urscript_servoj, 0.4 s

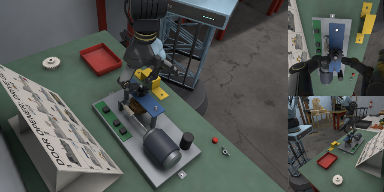R joints 25 38 44 102 -32 53 -123, 716 81 168, 0 1 -100, -91 42 0, 27, tips 0 -26 158, 30 124 157, 0 24 160, -30 125 157. Torso joints 496. Camera 1167 286 676, -61 -26 -75, -46 89 7
servoj([0.4361, 0.6628, 0.7660, 1.7762, -0.5523, 0.9281, -2.1451])
rq_move(209)
set_thumb([0.000, -0.026, 0.158])
set_index([0.030, 0.124, 0.157])
set_middle([0.000, 0.024, 0.160])
set_ring([-0.030, 0.125, 0.157])
set_torso([0.496])

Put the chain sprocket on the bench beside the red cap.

servoj([0.4254, 0.6728, 0.7537, 1.7837, -0.5674, 0.9091, -2.1313])
set_ring([-0.030, 0.124, 0.157])
